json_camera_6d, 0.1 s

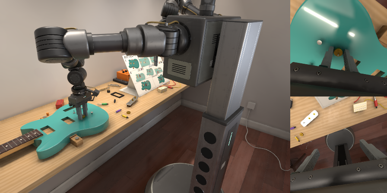R 104 -208 1144, -3 90 43, 70 -29 66, 110. L -312 95 947, -2 91 42, -39 38 -84, 29. Base. Camera 560, 3 -90 -43
{"right": {"position": [0.104, -0.208, 1.144], "rotation": [-0.718, -0.313, 0.622, 0.696, -0.290, 0.657], "gripper": 0.110}, "left": {"position": [-0.312, 0.095, 0.947], "rotation": [0.920, 0.184, -0.345, -0.390, 0.384, -0.837], "gripper": 0.029}, "base": [0.000, 0.000, 0.000]}

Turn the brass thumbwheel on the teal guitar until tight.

{"right": {"position": [0.104, -0.208, 1.144], "rotation": [-0.718, -0.313, 0.622, 0.696, -0.289, 0.657], "gripper": 0.110}, "left": {"position": [-0.312, 0.094, 0.947], "rotation": [0.995, -0.022, 0.096, 0.096, 0.427, -0.899], "gripper": 0.029}, "base": [0.000, 0.000, 0.000]}
